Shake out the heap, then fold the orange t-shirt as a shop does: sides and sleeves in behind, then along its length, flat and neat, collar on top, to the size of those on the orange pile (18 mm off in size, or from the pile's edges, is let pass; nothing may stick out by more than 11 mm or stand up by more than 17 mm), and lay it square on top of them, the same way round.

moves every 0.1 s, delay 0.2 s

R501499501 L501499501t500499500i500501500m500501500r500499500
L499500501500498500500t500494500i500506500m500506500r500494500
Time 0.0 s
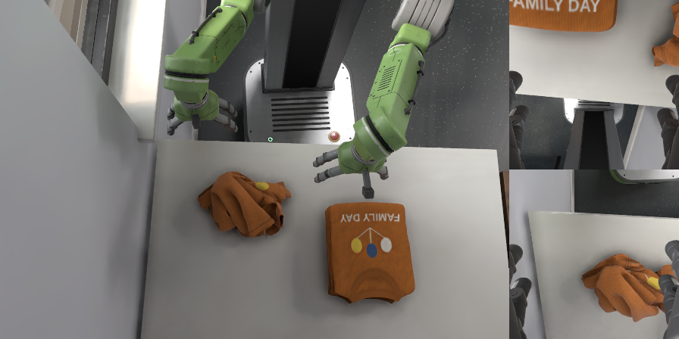C575 R467752348500600500600500506126t518426647i518574647m482574647r482426647e495717414 L552752320500600500400500494126t518574647i518426647m482426647r482574647e581704390

L496500501500495500500t500488500i500512500m500512500r500488500
R500500501 L492500501500491500500t500488500i500512500m500512500r500488500
L488500501500487500500t500491500i500511500m500511500r500489500
L487501501500485500500t500494500i500511500m500511500r500489500
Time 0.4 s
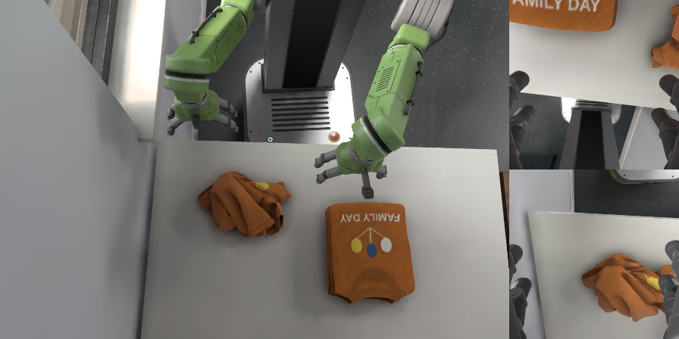C575 R467752348500600500600500506126t518426647i518574647m482574647r482426647e495717414 L551752320500600500401500490115t518565647i518435647m482435647r482565647e581704390

L487502501499485500500t500495500i500511500m500511500r500489500
L487503502499485500500t500495500i500511500m500511500r500489500
L487503502500484501500t500494500i500511500m500511500r500489500
L487503501500484501500t500493500i500504500m500504500r500496500
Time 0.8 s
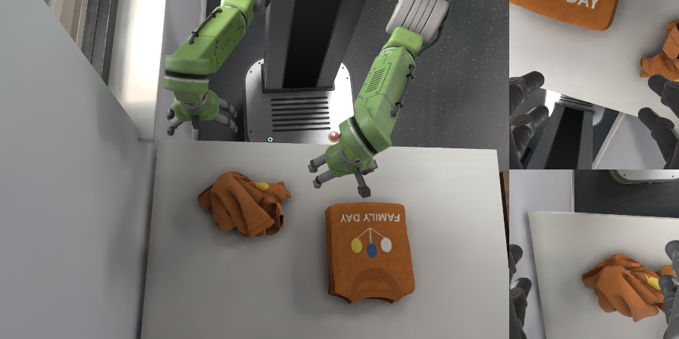C575 R467752348500600500600500506126t518426647i518574647m482574647r482426647e495717414 L545753320500600500405500469093t518557647i518448647m482448647r482552647e579705388

L488504501500485500500t500492500i500504500m500504500r500496500
L488505501500485500500t500491500i500503500m500503500r500497500
L488506501500485500500t500499500i500507500m500507500r500493500
L488506501499485501500t500492499i500520497m500520497r500480497
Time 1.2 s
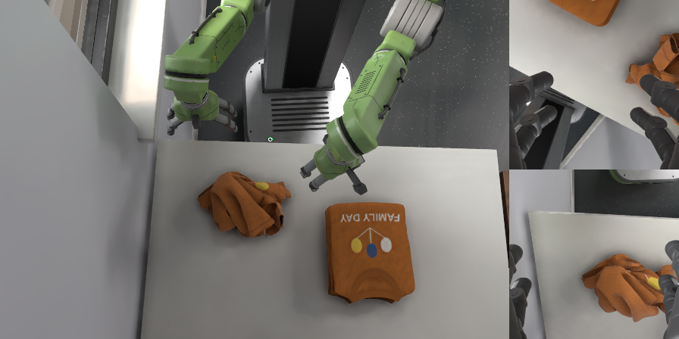C575 R467752348500600500600500506126t518426647i518574647m482574647r482426647e495717414 L540754320500600500414500449077t518548647i518455647m482455647r482545647e576707387

L489506501499484500500t500499500i500500499m500500499r500500499
L489506501500484500500t500493499i500505499m500505499r500495499
L489507501500485500500t500501500i500490501m500490501r500510501
L489508501500485501500
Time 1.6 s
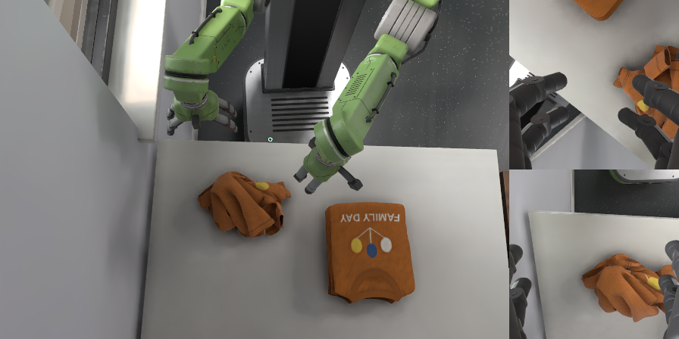C575 R467752348500600500600500506126t518426647i518574647m482574647r482426647e495717414 L535757320500600500428500431061t518543647i518465646m482465646r482535646e574709386

L489509501500484501500
L489509501500484500500
L490509501499485500500
L490509501499485500500
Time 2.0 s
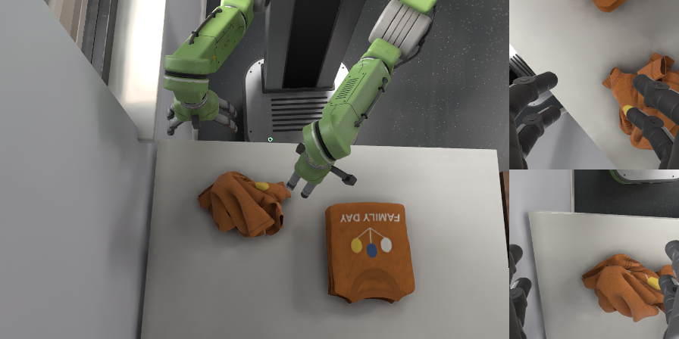C575 R467752348500600500600500506126t518426647i518574647m482574647r482426647e495717414 L530761320500600500445500416069t518543646i518458646m482458646r482542646e572711384

L490510501500485501500
L490510500500484501500
L491511500500484500500
L491513500499485500500
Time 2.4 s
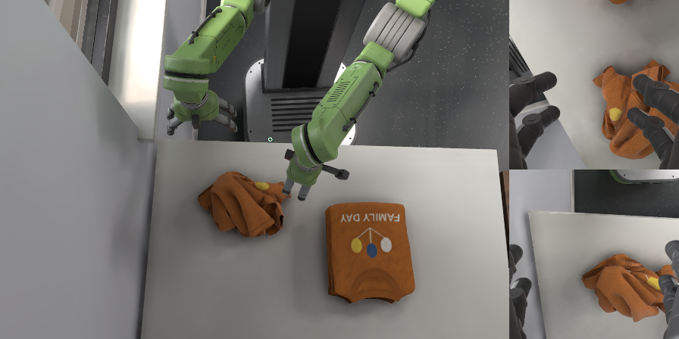C575 R467752348500600500600500506126t518426647i518574647m482574647r482426647e495717414 L525765320500600500465500406069t518543646i518458646m482458646r482542646e569712383

L490517501499485500500
L491521501500484501500
L491522501500484501500
L493520501500486501500
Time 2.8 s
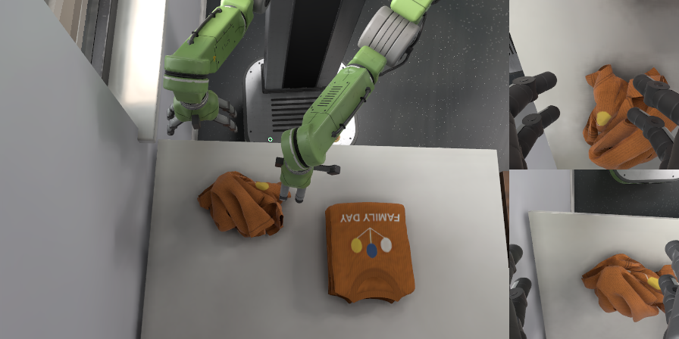C575 R467752348500600500600500506126t518426647i518574647m482574647r482426647e495717414 L521772320501600500487500401069t518543646i518458646m482458646r482542646e567714382

L495516501499490500500
L498510501499494500500
hold
L500499501
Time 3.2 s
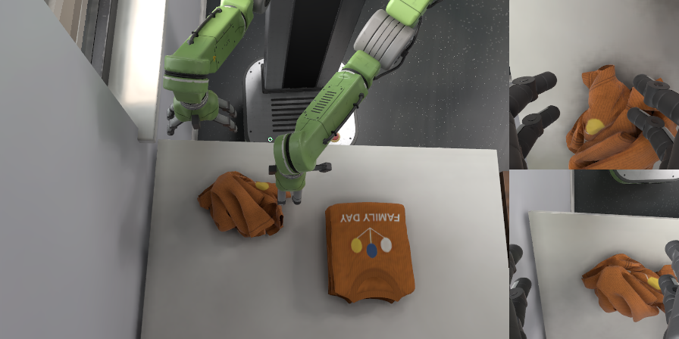C575 R467752348500600500600500506126t518426647i518574647m482574647r482426647e495717414 L518780320500600500505500400069t518543646i518458646m482458646r482542646e565715381

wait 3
R501499501
L502499501
hold
hold
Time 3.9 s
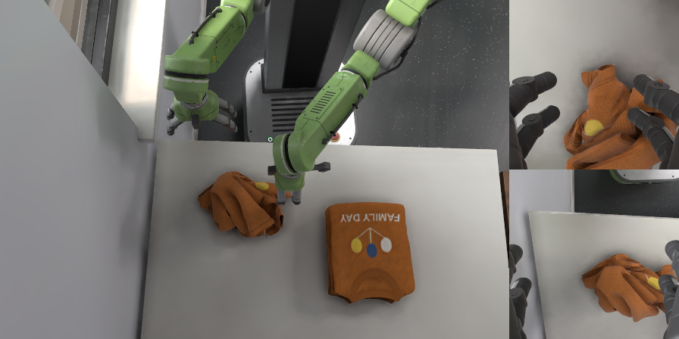C575 R467752348500600500600500506126t518426647i518574647m482574647r482426647e495717414 L518780319500600500506500400069t518543646i518458646m482458646r482542646e565715381

hold
L500503502500497500500t500496500i500503500m500503500r500497500
L499508502500494500500t500495500i500505500m500505500r500495500
L498514503500492500500t500495500m500505500
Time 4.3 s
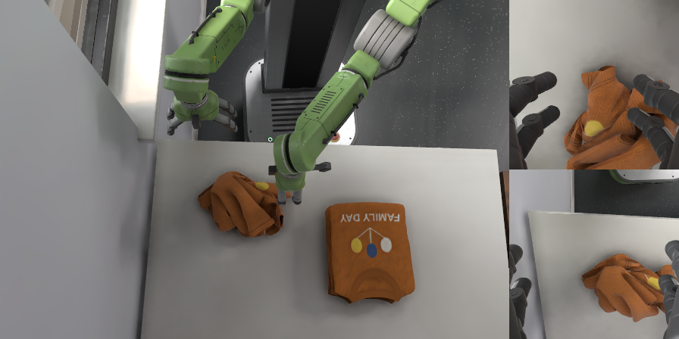C575 R467752348500600500600500506126t518426647i518574647m482574647r482426647e495717414 L518780320500600500506500400069t518543646i518458646m482458646r482542646e565715381

L497517503500490500500t500499500i500501500m500501500r500499500
L497519503500488501500t500493499i500509499m500509499r500491499
L497518503500488501500t500498500i500502500m500502500r500498500
L498516503500490501500t500495499i500507499m500507499r500493499
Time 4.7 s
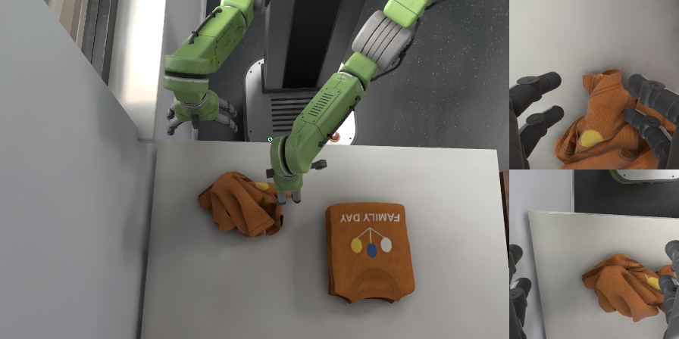C575 R467752348500600500600500506126t518426647i518574647m482574647r482426647e495717414 L516786320500600500519500402061t518538647i518462646m482462646r482538646e564716381

L498511502500493500500t500501501i500498501m500498501r500502501
L500506502500496500500
hold
Lt500501500i500499500m500499500r500502500
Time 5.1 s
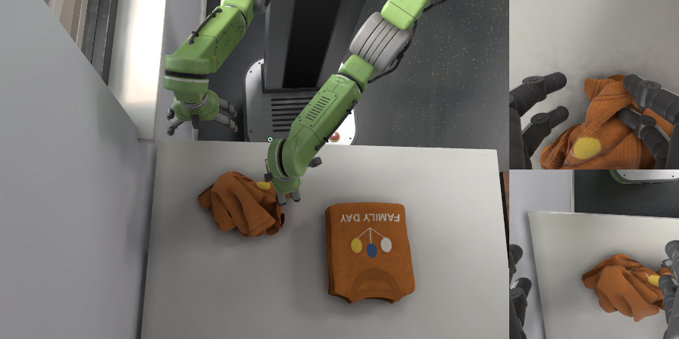C575 R467752348500600500600500506126t518426647i518574647m482574647r482426647e495717414 L515793321500600501531501405052t518535646i518466646m482466646r482534646e563716380

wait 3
L501501501
L501503501
L501503501
L501503501
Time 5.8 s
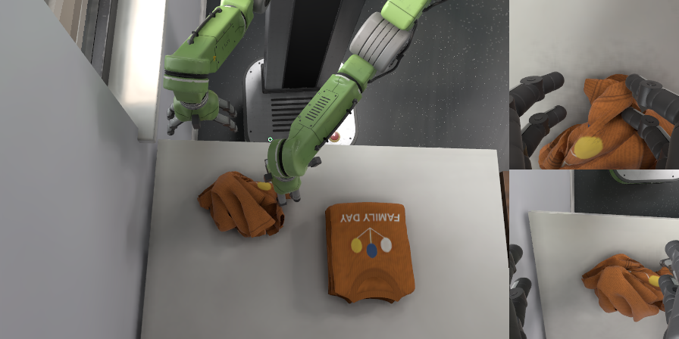C575 R467752348500600500600500506126t518426647i518574647m482574647r482426647e495717414 L515793321500600500532500405056t518536647i518464647m482464647r482537647e563716380

L501504501
L501504501r500499500
L501503501
L501503501
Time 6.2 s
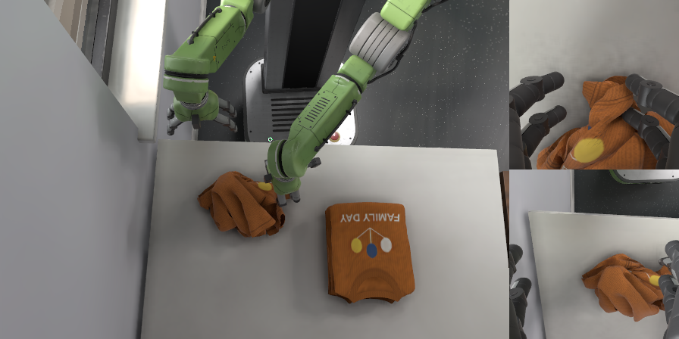C575 R467752348500600500600500506126t518426647i518574647m482574647r482426647e495717414 L515794321500600500532500405056t518536647i518464647m482464647r482537647e563716380

L501504501
L501504500
L501504500
L501503501
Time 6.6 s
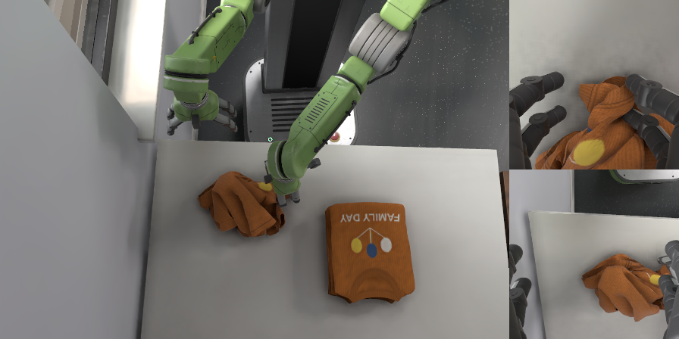C575 R467752348500600500600500506126t518426647i518574647m482574647r482426647e495717414 L515796321500600500532500405056t518536647i518464647m482464647r482536647e563716380

L501504501
L501504501
L501499501500500500500
L501499502
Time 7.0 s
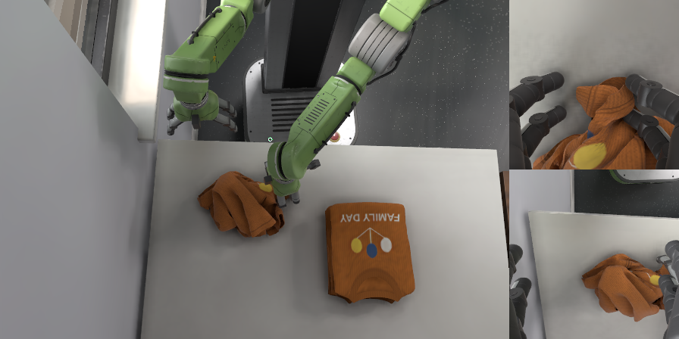C575 R467752348500600500600500506126t518426647i518574647m482574647r482426647e495717414 L515797321500600500532500405056t518536647i518464647m482464647r482536646e562716379

hold
hold
hold
hold
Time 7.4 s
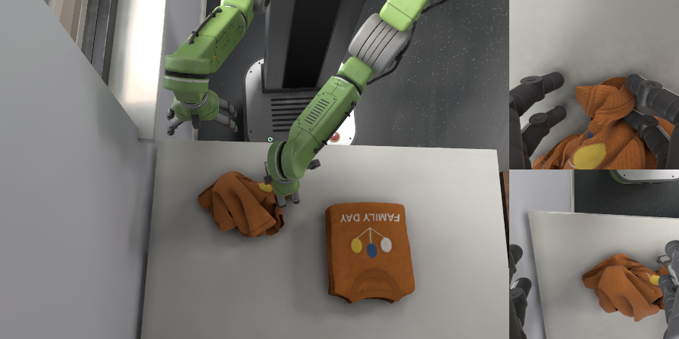C575 R467752348500600500600500506126t518426647i518574647m482574647r482426647e495717414 L515797321500600500532500405056t518536647i518464647m482464647r482536646e562716379

hold
Lr500500501
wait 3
Lt500497500i500503500m500503500r500496500
L501500502t500495500i500505500m500505500r500495500
Lt500495500r500495500
Lt500495500i500505500m500505500r500495500
L501500501t500495500i500505500m500505500r500495500
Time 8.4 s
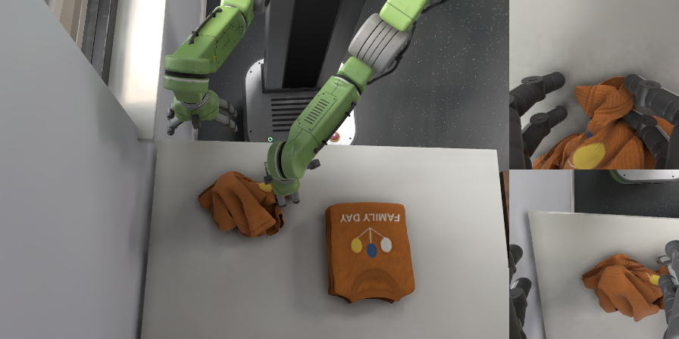C575 R467752348500600500600500506126t518426647i518574647m482574647r482426647e495717414 L515797321500600500532500405052t518534647i518466647m482466647r482534647e562716380

Lt500495500i500505500m500505500r500495500
Lt500495500i500505500m500505500r500495500
Lt500495500i500505500m500505500r500495500
Lt500495500i500505500m500505500r500495500
